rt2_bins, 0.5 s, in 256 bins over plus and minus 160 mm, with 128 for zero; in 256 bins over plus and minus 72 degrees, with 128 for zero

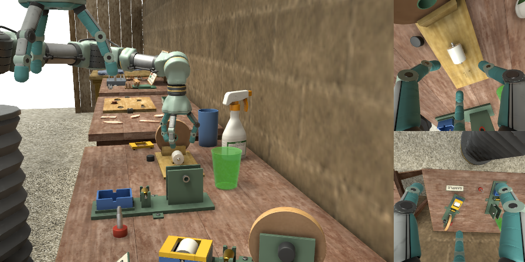R 445 -78 374, 0 0 -100, 0 100 0, 142, tips 0 -82 147, 71 41 147, -71 41 147. L 415 576 95, 0 -1 -100, 84 55 -1, 82, tips 0 49 146, 43 -24 147, -43 -24 147. Base. Camera 826 -623 420, -27 94 -23, 96 28 0

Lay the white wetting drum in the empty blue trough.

0 128 128 128 128 128 128 0 128 128 128 128 128 128 128 128 128 130 145 118 128 129 125 107 128 128 128 128 128 128 128 128 128 128 128 128
